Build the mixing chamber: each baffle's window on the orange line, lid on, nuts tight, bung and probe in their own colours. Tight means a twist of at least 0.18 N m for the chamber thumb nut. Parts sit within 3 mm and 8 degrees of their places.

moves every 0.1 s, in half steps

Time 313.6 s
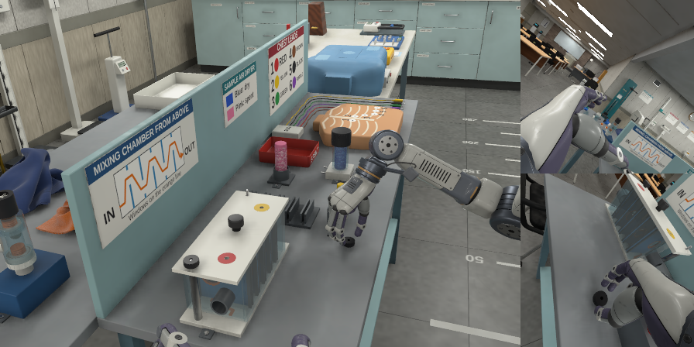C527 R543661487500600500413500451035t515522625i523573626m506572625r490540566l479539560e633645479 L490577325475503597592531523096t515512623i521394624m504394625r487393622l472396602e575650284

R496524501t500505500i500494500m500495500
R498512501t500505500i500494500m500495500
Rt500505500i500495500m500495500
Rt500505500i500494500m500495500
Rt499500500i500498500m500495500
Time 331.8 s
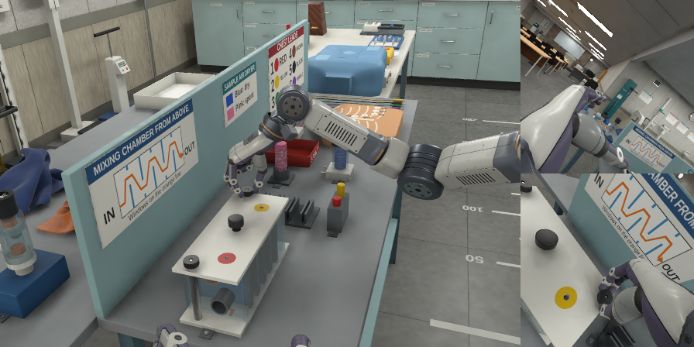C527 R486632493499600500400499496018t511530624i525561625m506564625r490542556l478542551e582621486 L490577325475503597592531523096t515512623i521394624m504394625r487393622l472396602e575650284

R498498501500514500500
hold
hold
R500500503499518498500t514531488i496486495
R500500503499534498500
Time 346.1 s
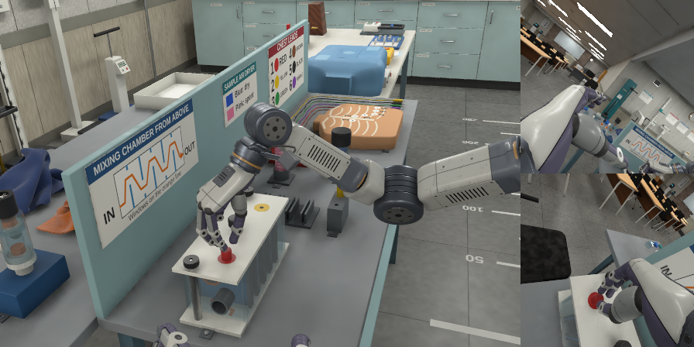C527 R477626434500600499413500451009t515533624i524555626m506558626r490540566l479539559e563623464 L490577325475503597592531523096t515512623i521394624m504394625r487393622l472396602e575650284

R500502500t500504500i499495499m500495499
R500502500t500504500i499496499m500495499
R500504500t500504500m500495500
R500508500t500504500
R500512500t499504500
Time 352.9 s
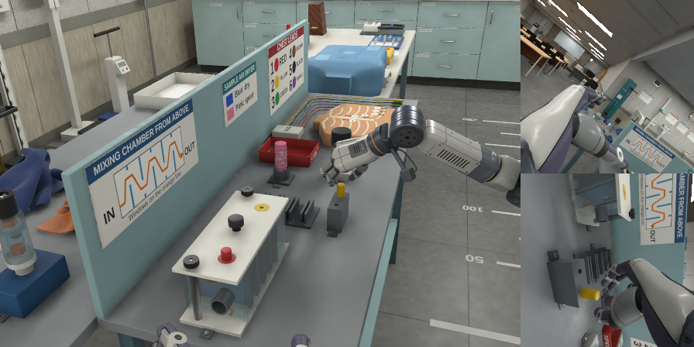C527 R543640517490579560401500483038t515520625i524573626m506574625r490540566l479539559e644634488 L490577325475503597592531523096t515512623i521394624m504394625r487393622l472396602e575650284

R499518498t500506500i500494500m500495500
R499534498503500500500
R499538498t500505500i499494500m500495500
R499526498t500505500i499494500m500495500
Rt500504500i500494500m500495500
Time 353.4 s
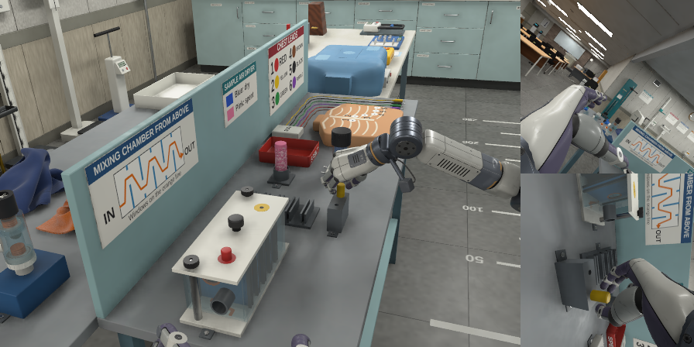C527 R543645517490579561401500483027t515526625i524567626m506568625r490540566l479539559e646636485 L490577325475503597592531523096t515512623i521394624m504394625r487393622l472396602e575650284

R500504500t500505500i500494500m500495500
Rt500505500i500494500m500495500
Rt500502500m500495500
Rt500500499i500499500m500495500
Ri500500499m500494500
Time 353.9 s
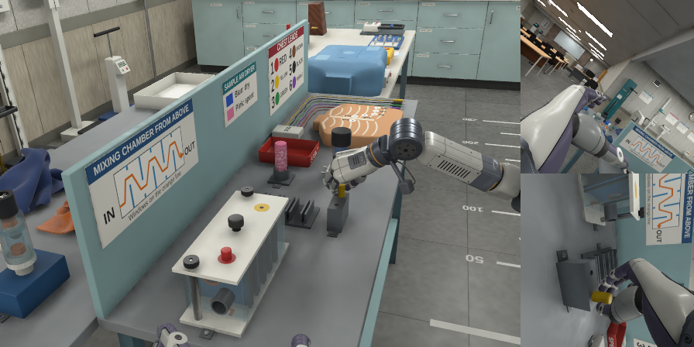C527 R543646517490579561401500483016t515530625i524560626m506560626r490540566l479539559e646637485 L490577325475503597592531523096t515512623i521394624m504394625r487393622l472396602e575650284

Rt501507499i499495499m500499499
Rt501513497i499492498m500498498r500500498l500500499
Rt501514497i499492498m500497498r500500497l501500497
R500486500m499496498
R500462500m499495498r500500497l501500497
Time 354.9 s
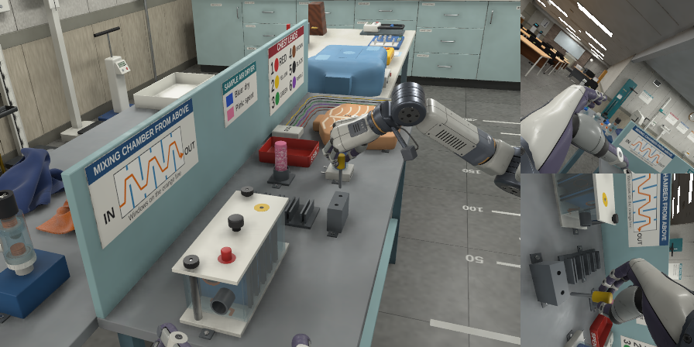C527 R541623516489579561402500482013t514531624i524560626m506559625r491540559l479539553e638627495 L490577325475503597592531523096t515512623i521394624m504394625r487393622l472396602e575650284

R441434452500474500500t503514496m500495497
R426458441500464500500i498491497l500501499
R419476435500462500500t503515496m500494497r499501499l500501499
R416486435500460500500i497490497e449444526
R414488432498460501500r499501499l500501499
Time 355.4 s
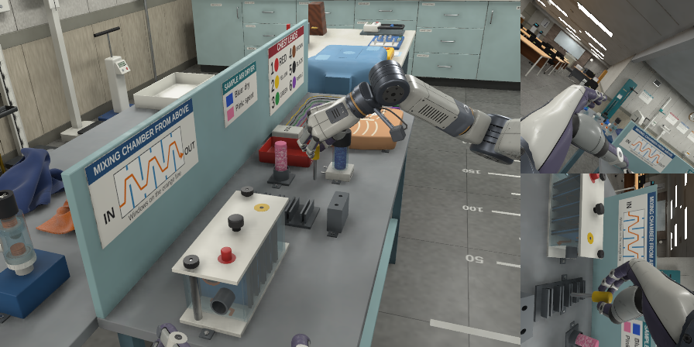C527 R525613503475579557409501459013t514532624i525559626m506559625r490541557l479541552e626610505 L490577325475503597592531523096t515512623i521394624m504394625r487393622l472396602e575650284

R414488432498460501500r500501499
R415490433498460501500e417504492
R412490433500460503500
R414490432498462501500
R428496444500472500500
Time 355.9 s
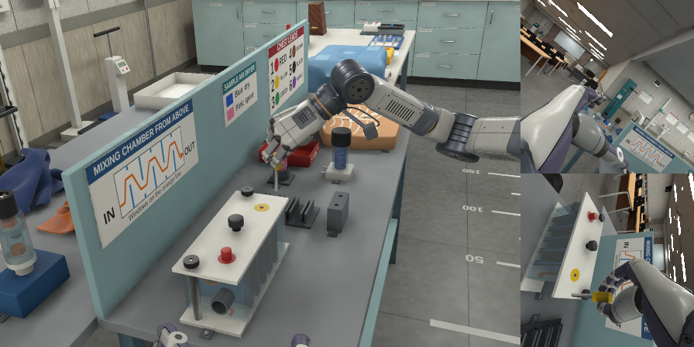C527 R501610484456579543430500429013t514531625i524560626m506559625r490542556l478542551e604610502 L490577325475504597592531523096t515512623i521394624m504394625r487393622l472396602e575650284

R452512459
R476520478501494502500
R492514493500498503500
hold
hold
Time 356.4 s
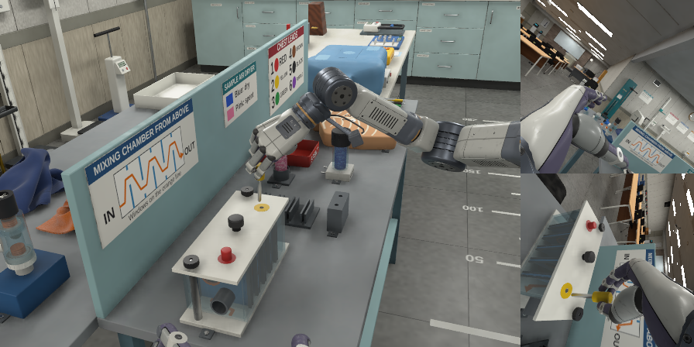C527 R494612479453579540435500424013t514531625i524560626m506559625r490542556l478542551e598613499 L490577325475503597592531523096t515512623i521394624m504394625r487393622l472396602e575650284

hold
R500500500499500498500
R500504500491500494500
R499506498486500491500
R497510500486500491500
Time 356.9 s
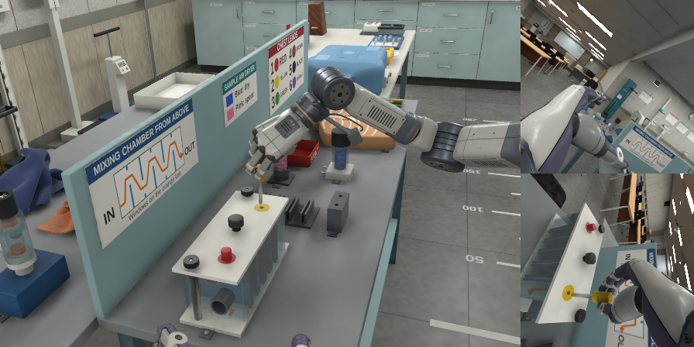C527 R494613478456582536435498424013t514531625i524560626m506559625r490542556l478542551e597613499 L490577325475503597592531523096t515512623i521394624m504394625r487393622l472396602e575650284

R497510500
R500512500
R502512499
R501510502t504516495m500495498r500501500
hold
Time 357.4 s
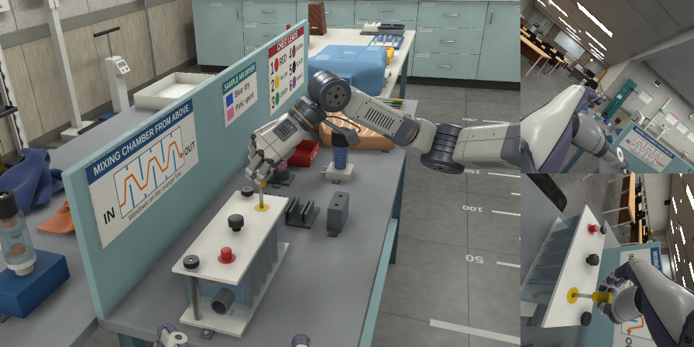C527 R494616478457584533435497424013t514531625i524560626m506559625r490542556l478542551e597614498 L490577325475503597592531523096t515512623i521394624m504394625r487393622l472396602e575650284

R500500500
hold
hold
R500516500
R501532502499500498500
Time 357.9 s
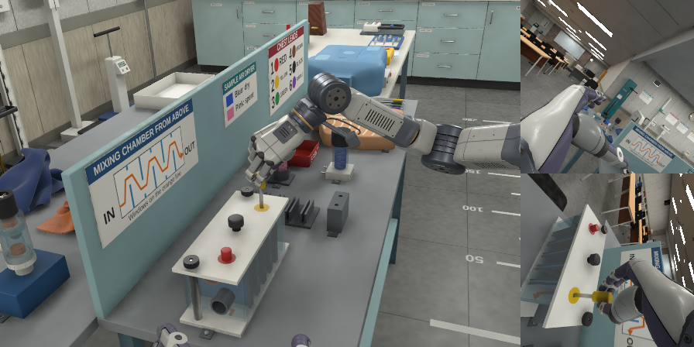C527 R494618478457584533435497424013t515532624i524560626m506559625r490543556l478542551e597614498 L490577325475503597592531523096t515512623i521394624m504394625r487393622l472396602e575650284

R501546502
R501550502
R502548499
R502538499
R500526500
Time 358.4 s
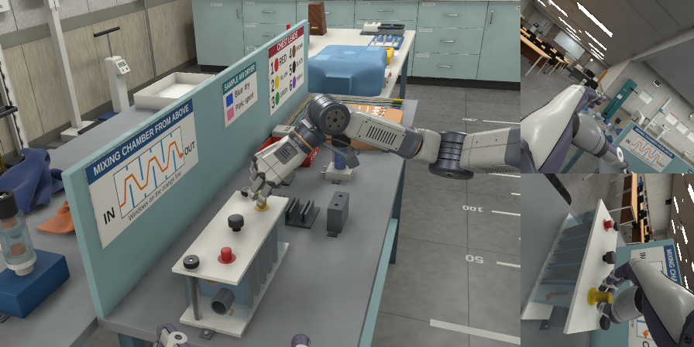C527 R494629478458585533435497424013t515532624i524560626m506559625r490543556l478542551e601618498 L490577325475503597592531523096t515512623i521394624m504394625r487393622l472396602e575650284

R500516500
R500508500
hold
hold
Rt503511497i499491497m500496499
R500502500t501504499i500497499m500499499
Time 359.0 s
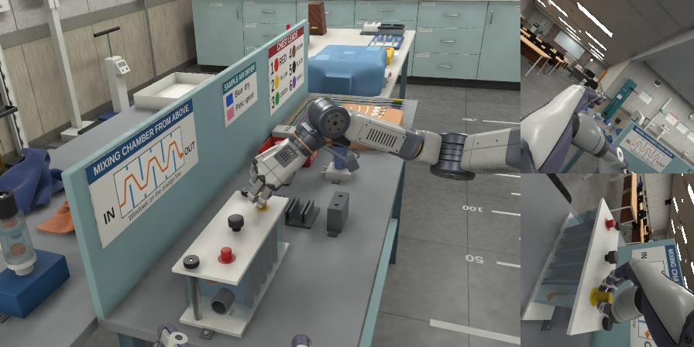C527 R494630479458584533435497424013t514531624i524560626m507559625r490543556l478542551e602619498 L490577325475503597592531523096t515512623i521394624m504394625r487393622l472396602e575650284

Rt500499500i500501500m500501500
R500496500t500497500i499503500m500503500
R503474500t500495500i500505500m500505500
R511448504t501484500i501517499m500517500r500498503l500500503
R538432514t501480500i500523499m500522500r500497504l500499503
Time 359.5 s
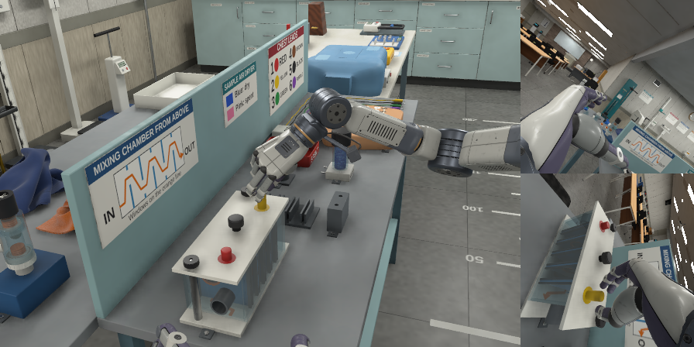C527 R495623479458585533435497424037t515520625i525572626m507572625r490542558l478541552e601617498 L490577325475503597592531523096t515512623i521394624m504394625r487393622l472396602e575650284

R565430524t501485500i499517499r500498506l501498506
R582432529l500499504
R584436532l500500503e571452532
R568450524r500500502l500500502
R548464517r500500502
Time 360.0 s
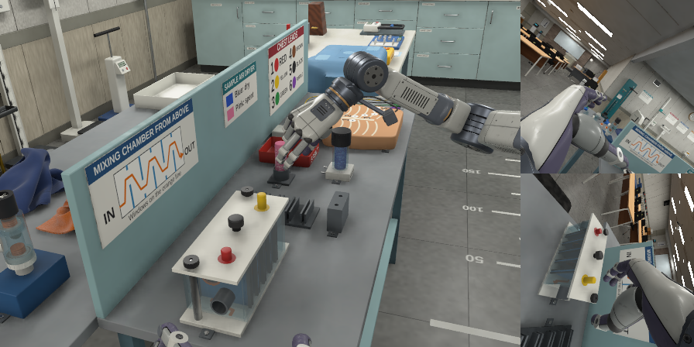C527 R514608486458584533435497424061t515509625i523585625m507584625r490540564l478540558e616606506 L490577325475503597592531523096t515512623i521394624m504394625r487393622l472396602e575650284

R524482509r500500502
R508494504r500500502l500500501
hold
hold
Rl501499501
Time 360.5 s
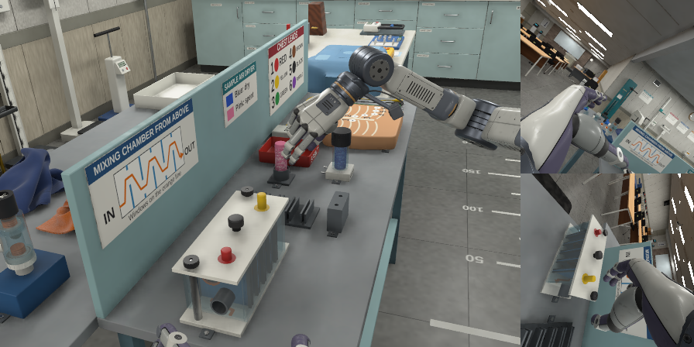C527 R516606486458585533435497424061t515509625i523585625m507584625r490540566l478540559e619604507 L490577325475503597592531523096t515512623i521394624m504394625r487393622l472396602e575650284

hold
hold
hold
hold
hold
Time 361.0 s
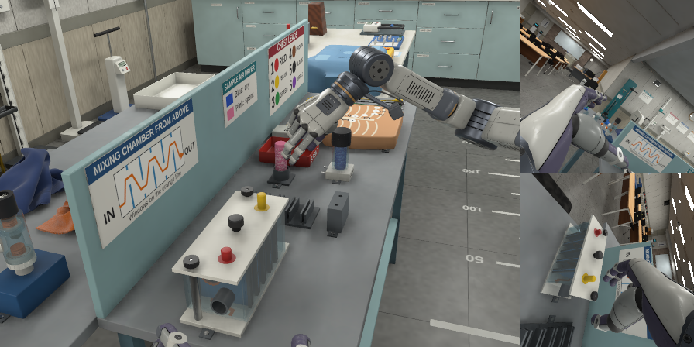C527 R516606486458585533435497424061t515509625i523585625m507584625r490540566l479539560e619604507 L490577325475503597592531523096t515512623i521394624m504394625r487393622l472396602e575650284

done
